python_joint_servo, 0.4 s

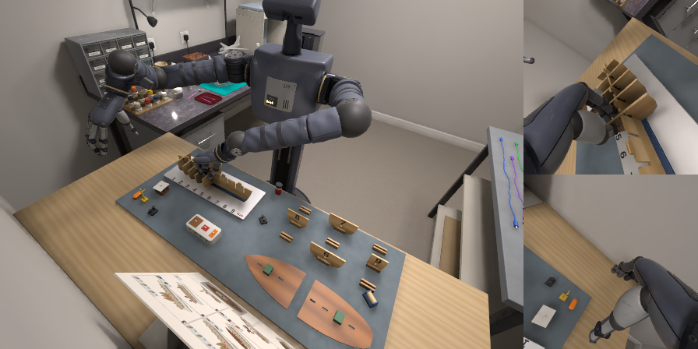R joints 77 51 -51 94 -119 88 -147, 618 -304 234, 0 0 -100, 100 0 0, 96, tips 15 -12 123, 21 106 124, 4 106 125, -13 107 122, -28 104 102. L joints 104 16 -117 98 115 -22 -32, 479 -99 83, 15 -12 -98, 8 99 -11, 1, tips 14 -38 124, 24 -54 126, 6 -54 125, -10 -42 56, -22 -42 51. Torso joints 620. Base. Camera 963 327 671, -67 -30 -67, -45 89 6
right.servo_j([1.339, 0.892, -0.891, 1.640, -2.078, 1.541, -2.570])
right.gripper.move(0.096)
right.move_thumb(0.015, -0.012, 0.123)
right.move_index(0.021, 0.106, 0.124)
right.move_middle(0.004, 0.106, 0.125)
right.move_ring(-0.013, 0.107, 0.122)
right.move_little(-0.028, 0.104, 0.102)
left.servo_j([1.813, 0.278, -2.044, 1.707, 2.010, -0.389, -0.555])
left.gripper.move(0.001)
left.move_thumb(0.014, -0.038, 0.124)
left.move_index(0.024, -0.054, 0.126)
left.move_middle(0.006, -0.054, 0.125)
left.move_ring(-0.010, -0.042, 0.056)
left.move_little(-0.022, -0.042, 0.051)
torso.move(0.620)
base.move(0.000, 0.000, 0.000)

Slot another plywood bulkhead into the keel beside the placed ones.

left.servo_j([1.820, 0.282, -2.035, 1.709, 2.013, -0.399, -0.552])
left.gripper.move(0.008)
left.move_thumb(0.014, -0.035, 0.124)
left.move_index(0.024, -0.058, 0.126)
left.move_middle(0.006, -0.058, 0.125)
left.move_little(-0.021, -0.041, 0.051)
